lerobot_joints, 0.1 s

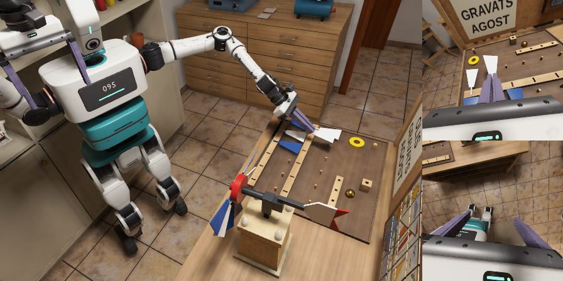R joints 166 23 -124 73 -27 115 -136, 331 -172 516, 0 0 -100, 0 -100 0, 128. L joints 98 73 -116 84 48 -32 55, 634 568 99, 74 26 -62, 27 -96 -8, 4. Torso joints 376. Base. Camera 1049 -259 888, -58 44 -69, 66 75 -8
{"right_j1.pos": 165.6, "right_j2.pos": 22.9, "right_j3.pos": -123.5, "right_j4.pos": 73.2, "right_j5.pos": -27.3, "right_j6.pos": 115.3, "right_j7.pos": -136.5, "right_grip.pos": 100, "left_j1.pos": 97.5, "left_j2.pos": 72.6, "left_j3.pos": -116.4, "left_j4.pos": 84.0, "left_j5.pos": 48.3, "left_j6.pos": -32.4, "left_j7.pos": 55.1, "left_grip.pos": 3, "t1.pos": 376.4, "forward.pos": 0.0, "left.pos": 0.0, "turn_left.pos": 0.0}

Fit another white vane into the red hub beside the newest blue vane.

{"right_j1.pos": 165.6, "right_j2.pos": 22.9, "right_j3.pos": -123.5, "right_j4.pos": 73.2, "right_j5.pos": -27.4, "right_j6.pos": 115.3, "right_j7.pos": -136.5, "right_grip.pos": 100, "left_j1.pos": 93.0, "left_j2.pos": 77.2, "left_j3.pos": -112.7, "left_j4.pos": 96.1, "left_j5.pos": 21.9, "left_j6.pos": -34.8, "left_j7.pos": 70.4, "left_grip.pos": 0, "t1.pos": 376.4, "forward.pos": 0.1, "left.pos": 0.0, "turn_left.pos": 0.0}
